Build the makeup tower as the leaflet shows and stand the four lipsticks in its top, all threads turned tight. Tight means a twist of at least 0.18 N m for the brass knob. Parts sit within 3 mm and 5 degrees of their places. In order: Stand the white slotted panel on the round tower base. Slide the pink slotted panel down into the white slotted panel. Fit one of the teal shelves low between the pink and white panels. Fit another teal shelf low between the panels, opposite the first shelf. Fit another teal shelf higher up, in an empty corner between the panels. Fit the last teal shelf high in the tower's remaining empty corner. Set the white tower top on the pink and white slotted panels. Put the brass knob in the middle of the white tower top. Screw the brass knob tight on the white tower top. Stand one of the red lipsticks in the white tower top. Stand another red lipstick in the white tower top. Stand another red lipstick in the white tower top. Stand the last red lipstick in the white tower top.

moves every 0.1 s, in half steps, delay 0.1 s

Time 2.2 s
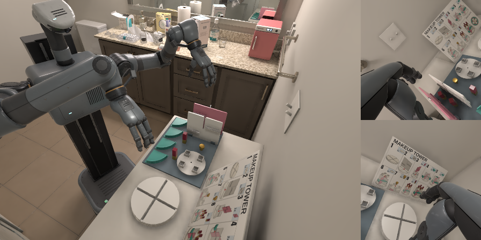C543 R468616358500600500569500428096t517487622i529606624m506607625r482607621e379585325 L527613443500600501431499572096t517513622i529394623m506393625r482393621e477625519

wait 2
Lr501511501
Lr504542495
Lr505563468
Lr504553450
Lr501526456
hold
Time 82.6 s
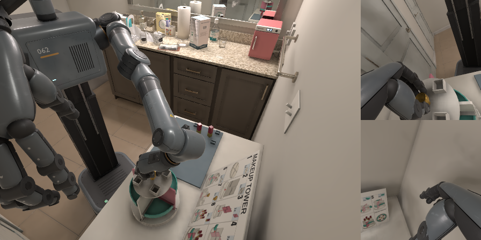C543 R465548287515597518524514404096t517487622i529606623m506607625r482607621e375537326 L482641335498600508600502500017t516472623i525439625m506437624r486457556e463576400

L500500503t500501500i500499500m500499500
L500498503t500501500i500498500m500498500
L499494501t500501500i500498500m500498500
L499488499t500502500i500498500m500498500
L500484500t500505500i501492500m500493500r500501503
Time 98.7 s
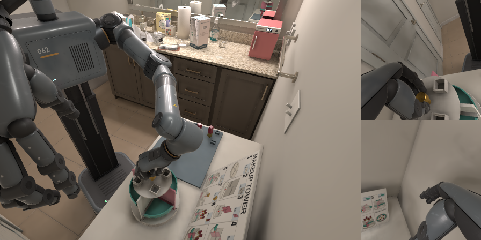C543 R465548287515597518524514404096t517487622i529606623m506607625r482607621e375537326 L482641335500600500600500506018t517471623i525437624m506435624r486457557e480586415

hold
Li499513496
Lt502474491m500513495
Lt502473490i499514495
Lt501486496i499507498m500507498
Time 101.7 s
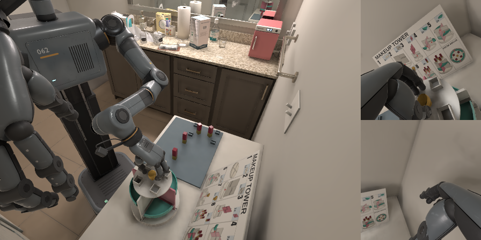C543 R465548286515597518524514404096t517487622i529606623m506607625r482607621e375537326 L482639333500600500405500530032t516478623i526429624m506429624r487460566e477610428

L503508503t500491500i499507500m500505500
L503512503t500495500i499509500
L503510503t500496500i500504500m500505500
L503506503500498500500t500502500m500505500
Lt501492498i500503499m500503499
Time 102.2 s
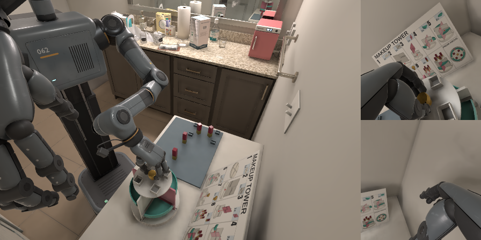C543 R465548287516597518524514404096t517487622i529606623m506607625r482607621e375537326 L482641334500600500405500531022t516474624i525436625m506434624r487460566e477610429

Lt502477493i499511497m500508496r500500498
Lt504466487i499516495m500512494r500500497
L500500500500510500500t504464485i499517494m500513494
L501500501500550500500t505464484i499518493m500513494r500500497e533492538
L501500501500590500500t505465485r500500497
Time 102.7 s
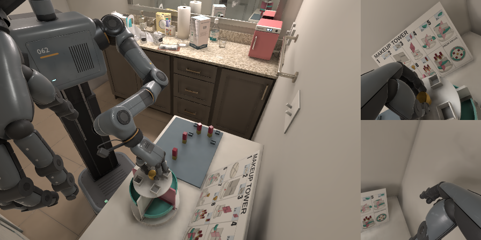C543 R465548287516597518524514404096t517487622i529606623m506607625r482607621e375537326 L482641334500600500405500532018t516471623i525436624m506438623r487460564e477611430

L502500504499606499500t505467486
L500500503497610500500t505469487i499517494m500512495r500500497e549472569
L499500501499612501500t504471488i499516494m500511495
L499500501500610500500t504473490i499516495m500510496r500499497
L499502501500606500500t503475491i499515495
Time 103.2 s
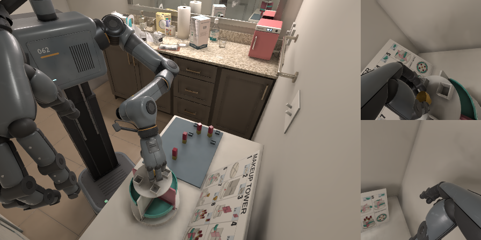C543 R466548287515597518524514404096t517487622i529606623m506607625r482607621e375537326 L482642335500600501468499595017t516471623i525436624m506437624r487460560e489604446

L499502504499602501500t503476491m500510496r500499498
L499502504499602501500t503477492r500499498
L500502503500604500500r500499499
L499502501500608500500
L499502501499610501500t504476491r500499500
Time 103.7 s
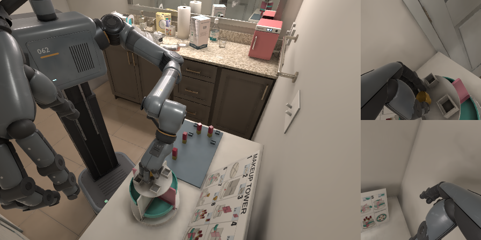C543 R465548287515597518524514404096t517487622i529606623m506607625r482607621e375537326 L483642335501600501558499581018t516471623i525436624m506437624r487458557e493594441

L499502501500606500500
L499504501500602500500t504474491i499516495
L497504503500576500500t504473490m500511495
L497502503501536499500
hold
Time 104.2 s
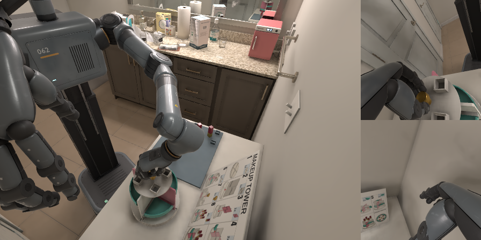C543 R465548286515597518524514404096t517487622i529606623m506607625r482607621e375537326 L483641335499600499600501505018t516471623i525436624m506437624r486457557e480585415

hold
hold
hold
Lt503481494i499511496m500507497
L499502501t501494499i500503499m500502499
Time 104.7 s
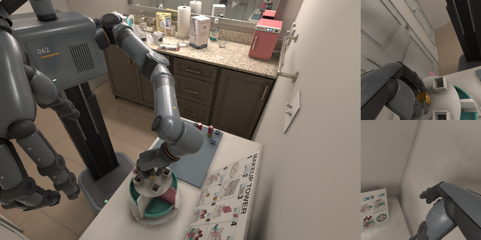C543 R465548287515597518524514404096t517487622i529606623m506607625r482607621e375537326 L483641335500600500600500501018t516471623i525436624m506437623r486457557e479584413

L499500501t500501500i500499500m500499500
L499498501t500501500i500498500m500498500
L499494501t500501500i500498500m500498500
L500492500500492500500t500501500i500497500m500498500
L500490500500458500500t501504499i500495500m500495500r500501502
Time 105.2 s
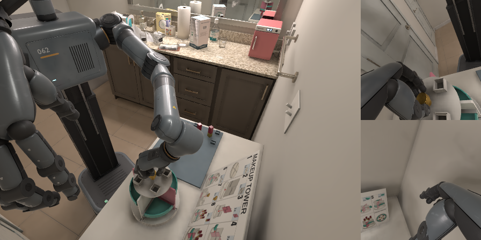C543 R465548287515597518524514404096t517487622i529606623m506607625r482607621e375537326 L482641335500600500600500501023t515475623i525434624m506435624r486457557e479584414

L501492501500422500500r500501505e562532592
L502496504500400500500t501503500m500496501r500501505e563534612
L499498504500392500500t501501501r500501505
L497498500499392501500r500501505
L494498497499394501500r500501504e518532578
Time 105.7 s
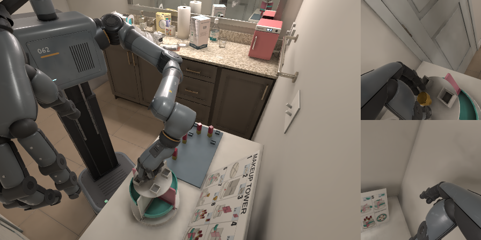C543 R466548287515597518524514404096t517487622i529606623m506607625r482607621e375537326 L483640336501600501570498571032t516479623i526429624m506429625r487459563e492591435

L496500496499394501500t500499500r500501503e500546557
L498498496499394501500
L500498497497392500500
L500498497499392499500
L500500497500390500500
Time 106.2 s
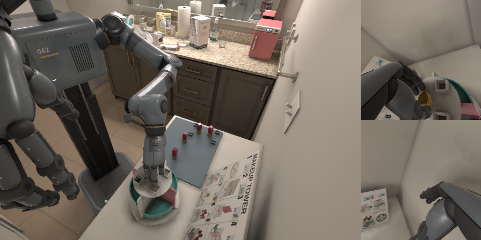C543 R465548287515597518524514404096t517487622i529606623m506607625r482607621e375537326 L482640335500600501481499598032t517478624i526429624m506429625r487460566e492601447

L501498496500390500500
L500500497501390499500e457518431
L500500497501390499500
L500500497500418497500e460502437
L499498499500462497500
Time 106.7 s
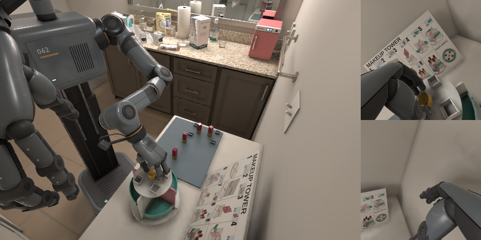C543 R465548287515597518524514404096t517487622i529606623m506607625r482607621e375537326 L482640334499600500408499539032t517478624i526429624m506429625r487460566e481608433

hold
hold
hold
hold
L500506497t500496500i500502500m500503500
